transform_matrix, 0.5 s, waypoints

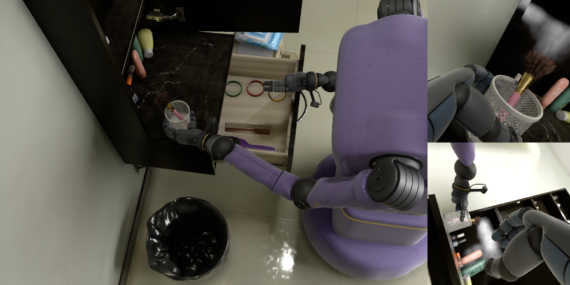R 460 -165 282, 93 -11 -35, 35 52 78, 30, tips 17 17 106, 26 63 107, 7 63 107. L 741 -5 280, 45 -83 -34, -88 -48 0, 73, tips 17 4 105, 26 -84 106, 7 -84 106. Camera 385 717 1755, 14 -40 -91, -98 -17 -8
right matrix: -0.095 0.352 0.931 0.460 0.850 0.516 -0.108 -0.165 -0.519 0.781 -0.348 0.282; gripper: 0.030; thumb: 0.017 0.017 0.106; index: 0.026 0.063 0.107; middle: 0.007 0.063 0.107
left matrix: 0.166 -0.880 0.446 0.741 -0.302 -0.476 -0.826 -0.005 0.939 0.003 -0.345 0.280; gripper: 0.073; thumb: 0.017 0.004 0.105; index: 0.026 -0.084 0.106; middle: 0.007 -0.084 0.106

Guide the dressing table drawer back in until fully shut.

right matrix: -0.007 0.541 0.841 0.326 0.997 0.065 -0.033 -0.244 -0.073 0.839 -0.540 0.215; index: 0.026 0.062 0.107
left matrix: 0.166 -0.879 0.446 0.741 -0.302 -0.476 -0.826 -0.006 0.939 0.002 -0.345 0.280; gripper: 0.058; thumb: 0.018 -0.013 0.107; index: 0.026 -0.071 0.107; middle: 0.007 -0.078 0.107
